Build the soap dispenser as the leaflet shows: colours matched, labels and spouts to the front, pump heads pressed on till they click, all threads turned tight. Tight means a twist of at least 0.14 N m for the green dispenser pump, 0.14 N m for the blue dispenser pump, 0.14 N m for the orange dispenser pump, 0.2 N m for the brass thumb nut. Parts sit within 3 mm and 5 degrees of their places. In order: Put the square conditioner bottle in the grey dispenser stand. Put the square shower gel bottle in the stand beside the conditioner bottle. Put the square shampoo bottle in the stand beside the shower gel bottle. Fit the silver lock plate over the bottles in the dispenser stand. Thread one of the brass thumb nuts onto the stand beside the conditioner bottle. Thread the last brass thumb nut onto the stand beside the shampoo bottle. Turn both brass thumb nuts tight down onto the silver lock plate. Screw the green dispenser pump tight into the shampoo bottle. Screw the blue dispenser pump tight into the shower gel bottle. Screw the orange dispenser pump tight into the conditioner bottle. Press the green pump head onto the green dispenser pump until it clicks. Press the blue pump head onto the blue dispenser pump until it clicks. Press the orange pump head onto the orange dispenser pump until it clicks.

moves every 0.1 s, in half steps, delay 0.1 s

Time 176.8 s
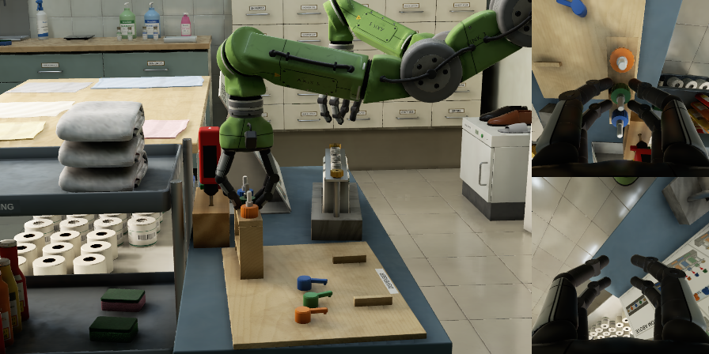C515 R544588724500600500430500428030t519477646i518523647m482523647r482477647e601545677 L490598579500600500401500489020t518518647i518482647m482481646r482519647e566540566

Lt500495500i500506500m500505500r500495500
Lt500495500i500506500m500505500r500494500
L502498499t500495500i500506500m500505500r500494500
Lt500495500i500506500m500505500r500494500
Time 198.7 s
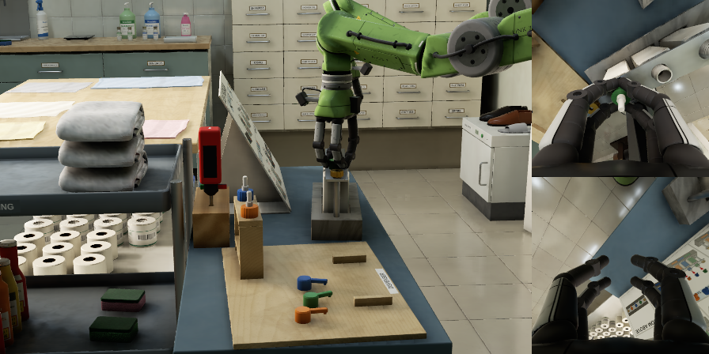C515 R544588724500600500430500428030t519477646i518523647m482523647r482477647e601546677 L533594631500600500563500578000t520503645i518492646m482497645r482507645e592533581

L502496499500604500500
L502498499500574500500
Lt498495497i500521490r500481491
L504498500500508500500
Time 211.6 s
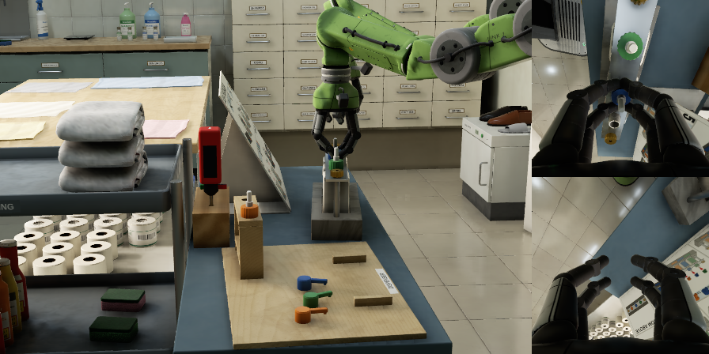C515 R544588724500600500430500428030t519477646i518523647m482523647r482477647e601547677 L534593648501600500400501502000t520505645i518493645m482494645r482508645e586537592

L501502497499620503500
L499502498498618501500e499480503
L499502498500618500500
L501502497500618500500
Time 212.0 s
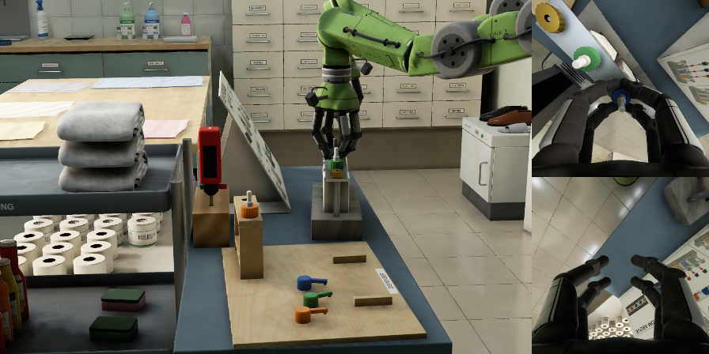C515 R544588724500600500430500428030t519477646i518523647m482523647r482477647e601546677 L534593648500600500436500577000t520505645i518493645m482494645r482508645e587534592

L501502497501620502500
L501502497501618502500
L501502497500618500500
Re500502500 L501502497500618500500e499478503
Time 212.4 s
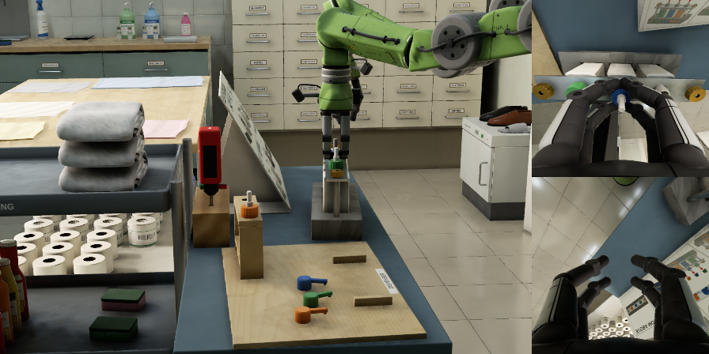C515 R544588724500600500430500428030t519477646i518523647m482523647r482477647e601546677 L534594648500600500517500599000t520505645i518493645m482494645r482508645e587531591

L501502497501618502500
L501502497501618502500
L501502497501618502500
L501502497500610500500
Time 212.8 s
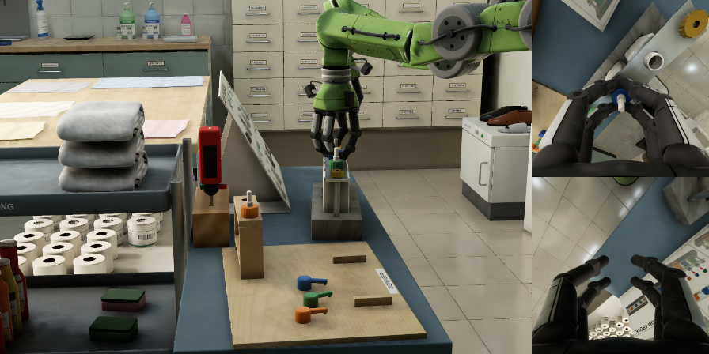C515 R544588724500600500430500428030t519477646i518523647m482523647r482477647e601546677 L534594648500600500585500552000t520505645i518493645m482494645r482508645e587527591

L501502497500570500500
L502502499500528500500
hold
hold
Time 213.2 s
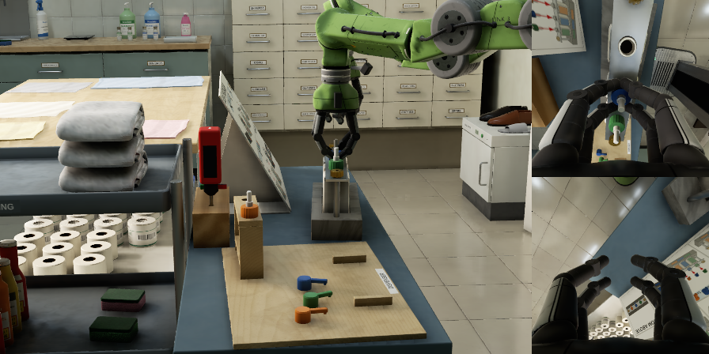C515 R544588724500600500430500428030t519477646i518523647m482523647r482477647e601546677 L534594648500600500600500502000t520505645i518493645m482494645r482508645e586525592

L502498499
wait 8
Lt499493496i500513494m500513494r500486493
Lt499502499i500502498m500502498r500497497
Lt499512501i500490501m500491501r500508501
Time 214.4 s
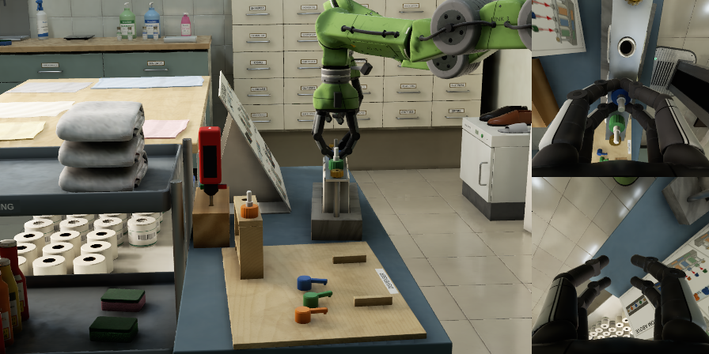C515 R544588724500600500430500428030t519477646i518523647m482523647r482477647e601546677 L534594648500600499600500502000t520505645i518493645m482494645r482508645e586525592

Lt499513502i500487502m500488502r500510502
Lt499513502i500487502m500487502r500511502
Lt499505501i500493501m500492501r500508501
Lt499500500i500498500m500497500r500503500
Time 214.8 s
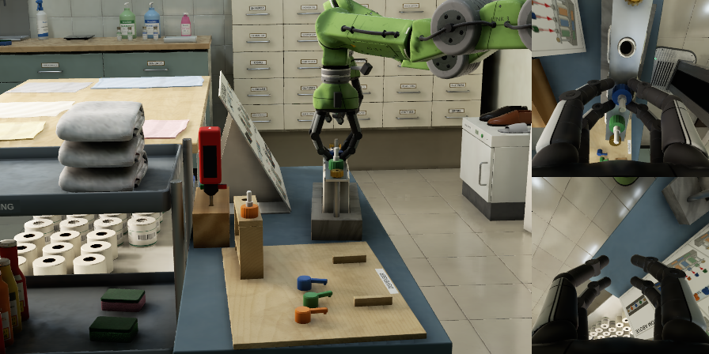C515 R544588724500600500430500428030t519477646i518523647m482523647r482477647e601546677 L534594648500600500600500502021t519519646i518482646m482483646r482517647e587525592

Li500501500
L503500497500472500500m500501500r500499500
L502500495500428500500
L502500495500398500500r500499500
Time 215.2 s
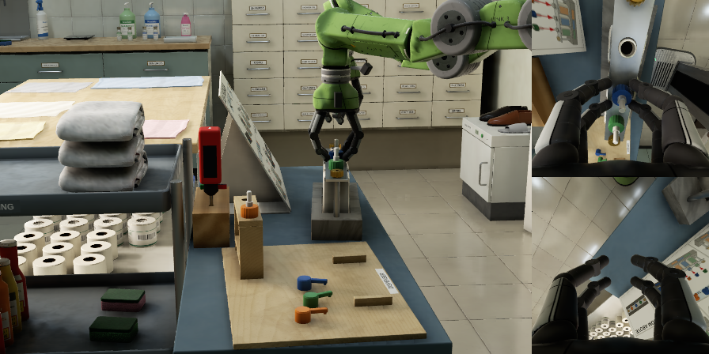C515 R544588724500600500430500428030t519477646i518523647m482523647r482477647e601546677 L534594648500600500600500509023t518519646i518481646m482480646r482520647e587525592

L501500497500388500500
L502500499500388500500
L501498497500388500500
L501498497500388500500
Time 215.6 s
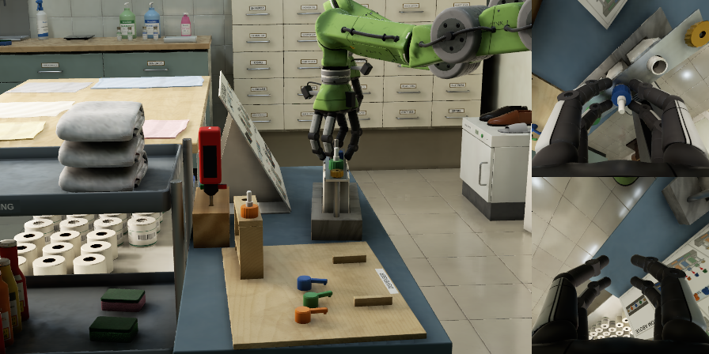C515 R544588724500600500430500428030t519477646i518523647m482523647r482477647e601546677 L534594648500600500565500576022t518519646i518481646m482481647r482519647e587529592

L501498497501388502500
L502498499500388500500
L504498498500388500500
L501498497500388500500
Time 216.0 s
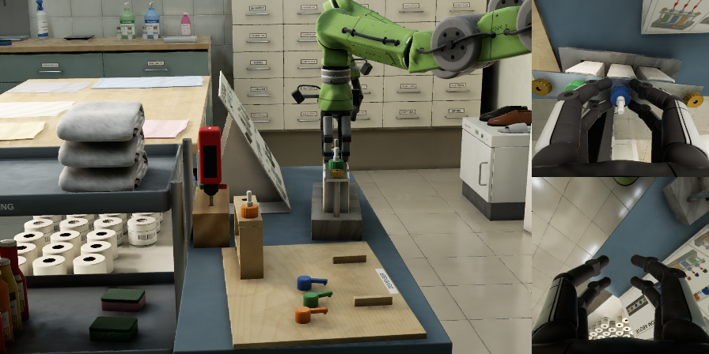C515 R544588724500600500430500428030t519477646i518523647m482523647r482477647e601546677 L534594648500600500489500599022t518519646i518481646m482481647r482519647e587532591

L503500497500388500500
L501498497500388500500
L502498499500388500500
L502498499500388500500
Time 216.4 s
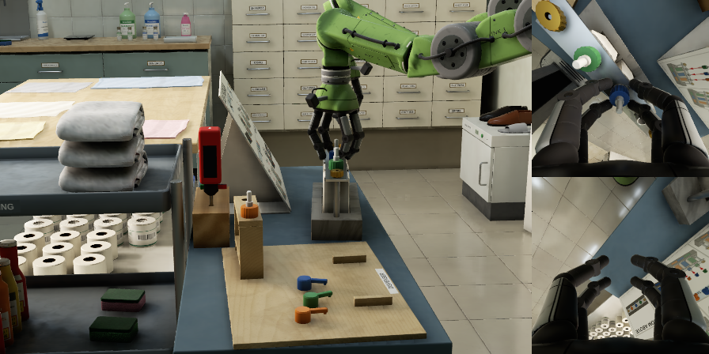C515 R544588724500600500430500428030t519477646i518523647m482523647r482477647e601546677 L534594648500600500420500560022t518519646i518481646m482481647r482519647e587536591

L503498497500388500500
L503498497500388500500
L501498497500388500500
L502498499500388500500e497504503
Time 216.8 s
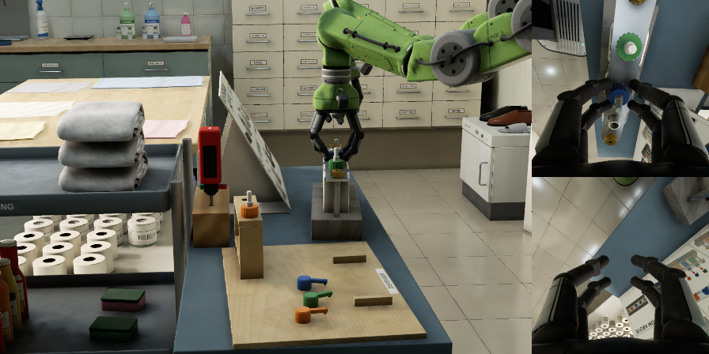C515 R544588724500600500430500428030t519477646i518523647m482523647r482477647e601546677 L534594648500600500402500482022t518519646i518481646m482481647r482519647e587539591

L502498499500388500500
L503498497500388500500
L503498497502388499500
L501498497502388499500
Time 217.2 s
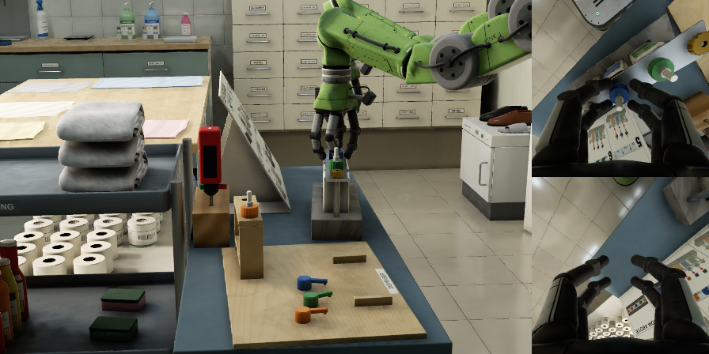C515 R544588724500600500430500428030t519477646i518523647m482523647r482477647e601546677 L534594648500600500446500416022t518519646i518481646m482481647r482519647e587540592

L501498497500388500500
L501498497500388500500
L502498499500388500500
L502498499500388500500
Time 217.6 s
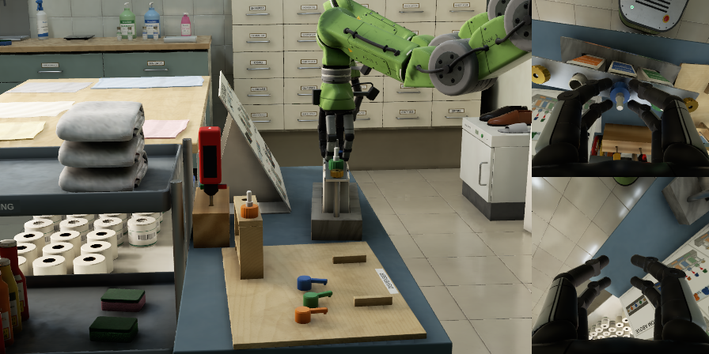C515 R544588724500600500430500428030t519477646i518523647m482523647r482477647e601546677 L534593648500600500525500403022t518519646i518481646m482481647r482519647e586543592

L502498499500388500500
L501498497500390500500
L503498497500390500500
L503498497501416502500
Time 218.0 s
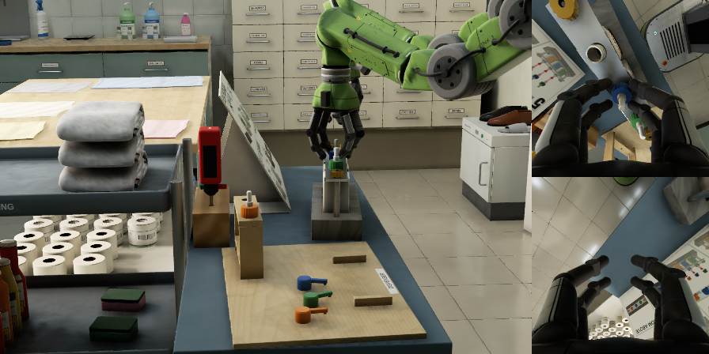C515 R544588724500600500430500428030t519477646i518523647m482523647r482477647e601546677 L534593648500600499587500451022t518519646i518481646m482481647r482519647e586544593

L501498497501460502500
hold
L502498499
Lr500499500
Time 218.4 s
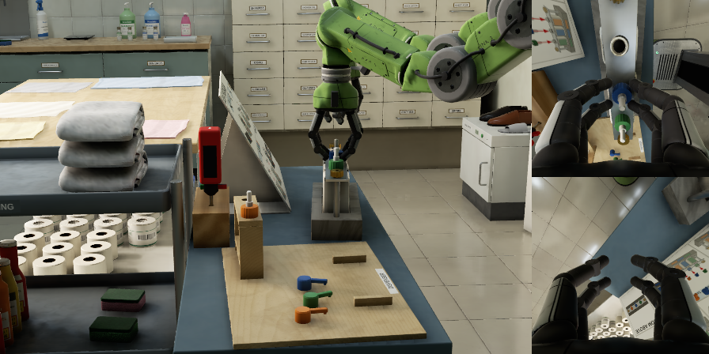C515 R544588724500600500430500428030t519477646i518523647m482523647r482477647e601546677 L534593648500600500599500487022t518519646i518481646m482481647r482519647e586545592

Lt500496500i500505500m500505500r500495500
Lr500495500
Lt500496500i500505500m500505500r500495500
Lt500496500i500505500m500505500r500495500
Lt500496500i500505500m500505500r500495500
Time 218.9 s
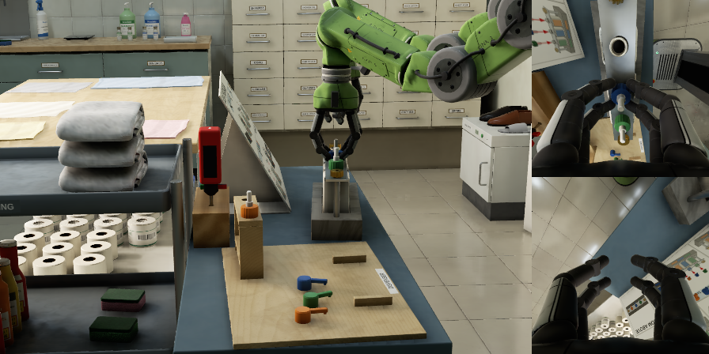C515 R544588724500600500430500428030t519477646i518523647m482523647r482477647e601546677 L534593648500600500599500487013t518515646i518486647m482486647r482514647e586545592

Lt500496500i500505500m500505500r500495500
Lt500501500i500502500m500505500r500494500
Lt500501500i500500499m500506500r500499500
Lm500507499r500500499
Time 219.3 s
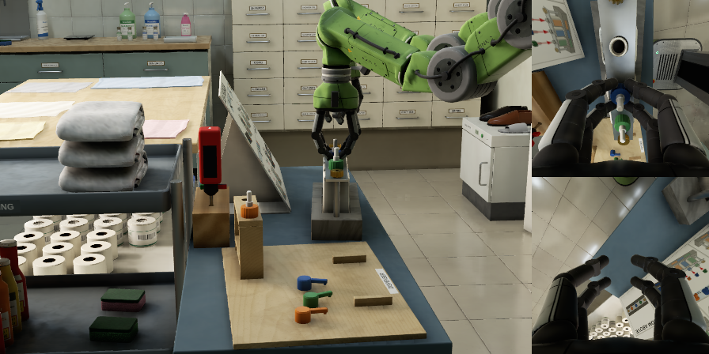C515 R544588724500600500430500428030t519477646i518523647m482523647r482477647e601546677 L534593648500600500599500487008t518513647i518489647m482490647r482510648e586545592

Lt500493498i500509497m500508496r500490496
Lt500488496i500516494m500514492r500482492
Lt500485493i500521490m500519489r500477489
L501498497500530500500t500489495i500516492m500515492r500482491
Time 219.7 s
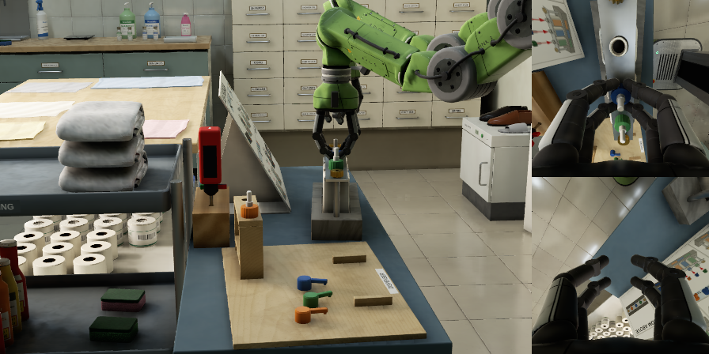C515 R544588724500600500430500428030t519477646i518523647m482523647r482477647e601546677 L534593648500600500599500487003t519510646i518492646m482494646r482508647e586545592

L501498497500576500500t500493496i500513494m500511494r500486493
L501498497500608500500t499494497
L503498497500620500500t499492496i500515493m500513493r500484492
L503498497500620500500t499490495i500516492m500515492r500482491
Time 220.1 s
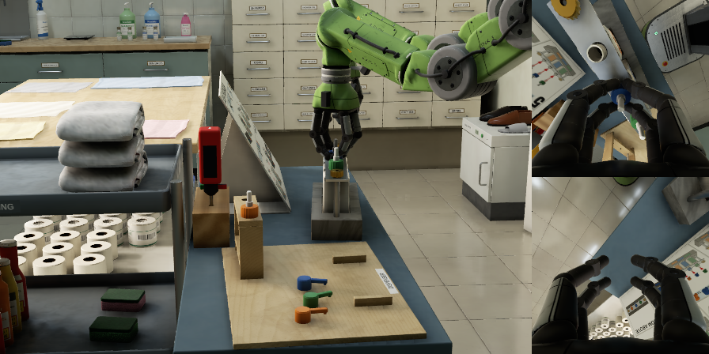C515 R544588724500600500430500428030t519477646i518523647m482523647r482477647e601546677 L534594648500600500576500436002t519509645i518492646m482494645r482508646e586545592

L501498497500620500500t499489495i500518491m500517491r500480490
L501498497500620500500
L501498497500620500500
L501498497500620500500
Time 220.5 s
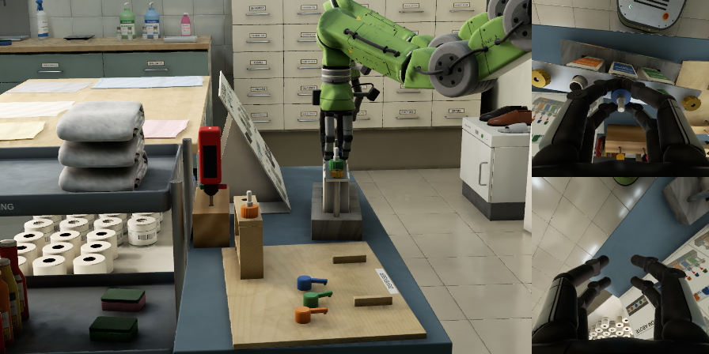C515 R544588724500600500430500428030t519477646i518523647m482523647r482477647e601546677 L534594648500600500499500400001t519509645i518492645m482495645r482508646e586543592

L501498497500620500500
L501496497500618500500
L501496497501620502500
L501496497501620502500
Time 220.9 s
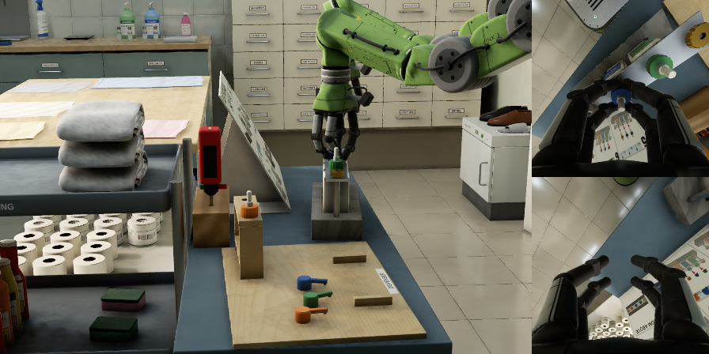C515 R544588724500600500430500428030t519477646i518523647m482523647r482477647e601546677 L534594648501600500423500436001t519509645i518492646m482495645r482507646e586541592

L501496497500618500500
L501496497500620500500
L501498497501620502500
L499496498501620502500
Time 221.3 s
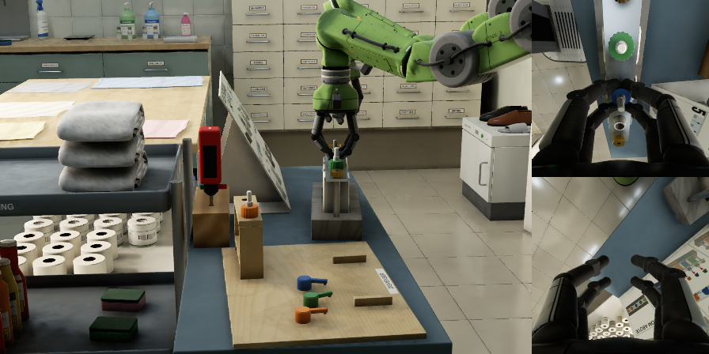C515 R544588724500600500430500428030t519477646i518523647m482523647r482477647e601546677 L534594648501600500402501518001t519509645i518492646m482495645r482507646e586539591

L502496499500620500500
L500496500500620500500
L500498500501620502500
L501498497501620502500
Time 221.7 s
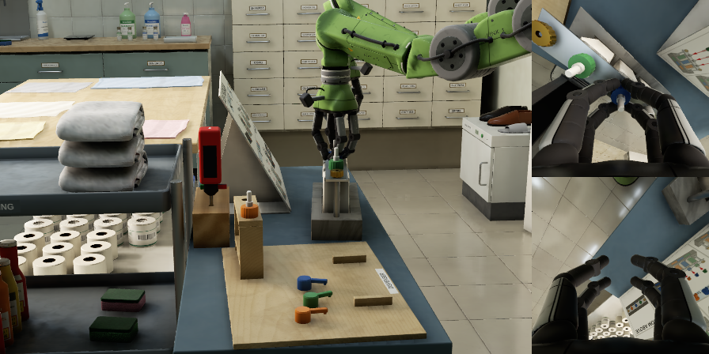C515 R544588724500600500430500428030t519477646i518523647m482523647r482477647e601546677 L534594648501600500450501587000t519508645i518492646m482494645r482507646e586536592

L501496497501620502500
L502496499500618500500
L502498499500618500500
L502498499502620499500
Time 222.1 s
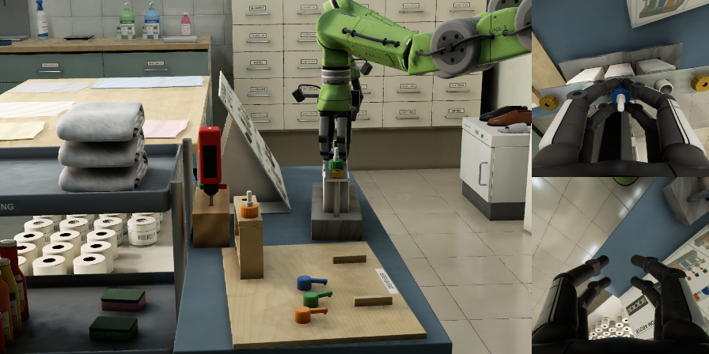C515 R544588724500600500430500428030t519477646i518523647m482523647r482477647e601546677 L534594648500600499534501594000t519508645i518492646m482495645r482507646e587533591

L501496497502620499500
L501496497501620502500
L502498499501620502500
L502496499500588500500
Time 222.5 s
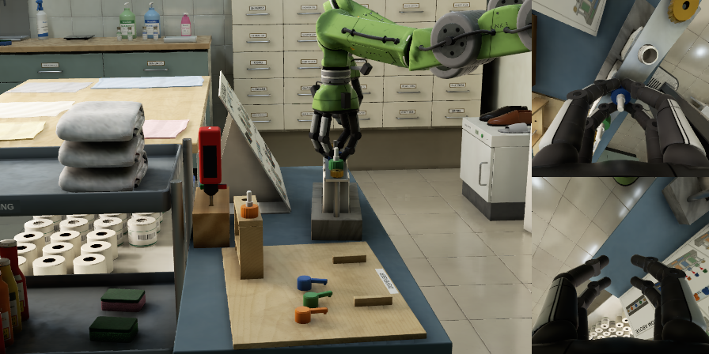C515 R544588724500600500430500428030t519477646i518523647m482523647r482477647e601546677 L534594648500600500594500534000t519508645i518492646m482495645r482507646e587530591

L502496499500542500500
Lt499492496i500515493m500514493r500484492
Lt499494498i500512495m500511495r500486494
hold
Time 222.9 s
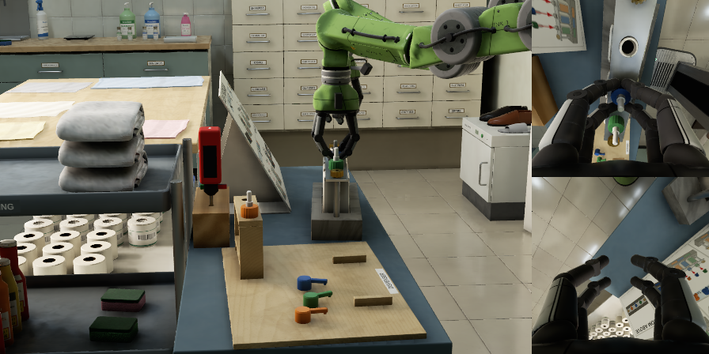C515 R544588724500600500430500428030t519477646i518523647m482523647r482477647e601546677 L534594648500600499600500505001t519509645i518492646m482494646r482508646e587529591

Lt499495498i500510496m500508496r500489495
Lt500501499i500501498m500499498r500498497
Lt500508500i500492500m500490500r500508499
Lt500509501i500490501m500488501r500510500
Lt499509501i500490501m500487502r500511501
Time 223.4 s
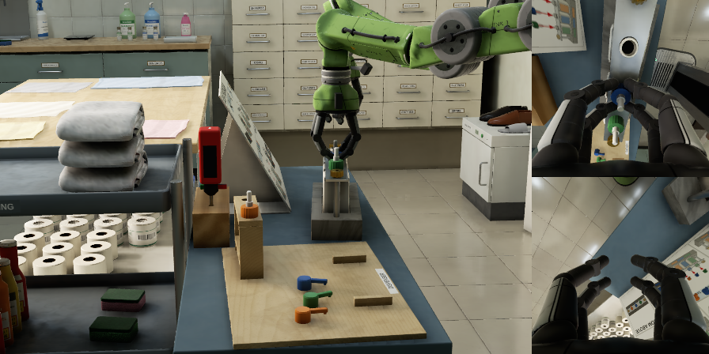C515 R544588724500600500430500428030t519477646i518523647m482523647r482477647e601546677 L534594648500600500600500505011t519514646i518488646m482489645r482512646e587529591

Lt499504501m500493501r500507501
L503500497t500501500i500498500m500498500r500502500
Lt500499500
L503500497500470500500m500501500r500499500
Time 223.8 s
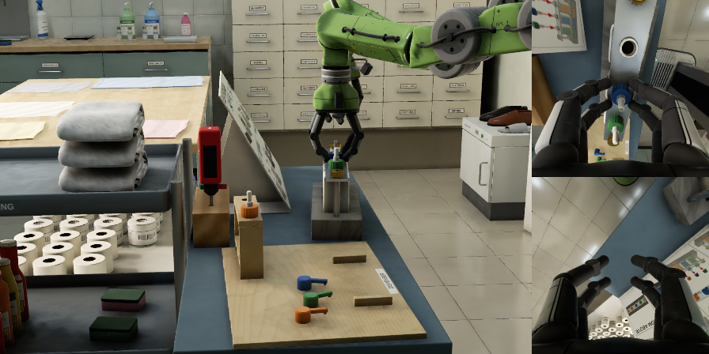C515 R544588724500600500430500428030t519477646i518523647m482523647r482477647e601546677 L534594648500600500600500505024t518520647i518480646m482480647r482520646e587529592

L503498497500424500500
L501498497500394500500
L501498497500384500500
L501500497500382500500
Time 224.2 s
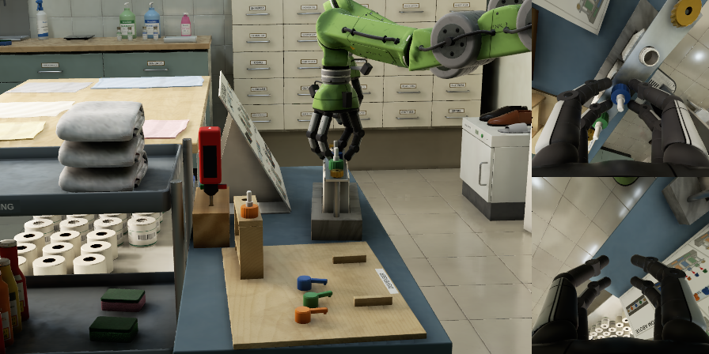C515 R544588724500600500430500428030t519477646i518523647m482523647r482477647e601546677 L534594648500600499581500558023t518519647i518480646m482481647r482519646e587531592

L503500497500382500500
L503500497501412502500
L501498497501458502500
hold
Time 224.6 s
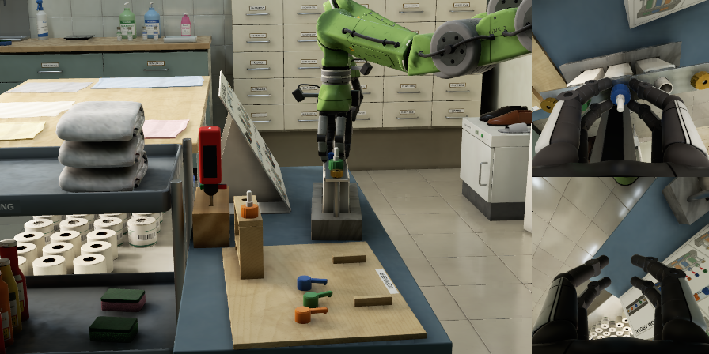C515 R544588724500600500430500428030t519477646i518523647m482523647r482477647e601546677 L534594648500600500524500597023t518519647i518480646m482481647r482519646e587534591

hold
Lt500499500
Lt500495500i500505500m500505500r500495500
Lt500495500
Lt500495500i500505500m500505500r500495500
Lt500495500i500505500m500505500r500495500
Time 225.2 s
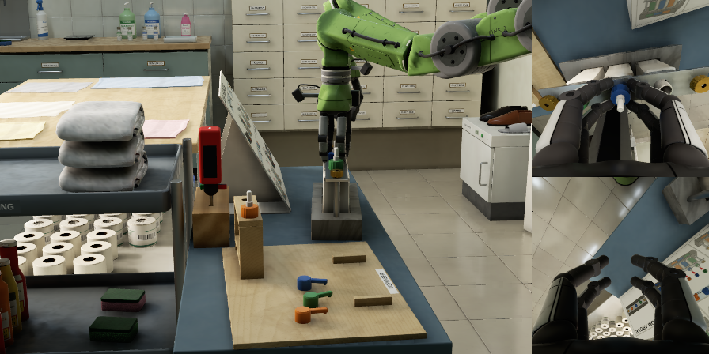C515 R544588724500600500430500428030t519477646i518523647m482523647r482477647e601546677 L534594648500600500523500597015t518515647i518484647m482484647r482516647e587534591

Lt500495500i500505500m500505500r500495500
Lt500495500i500505500m500505500r500495500
Lt500499500i500505500m500500499r500500499
Lt500501500i500506500
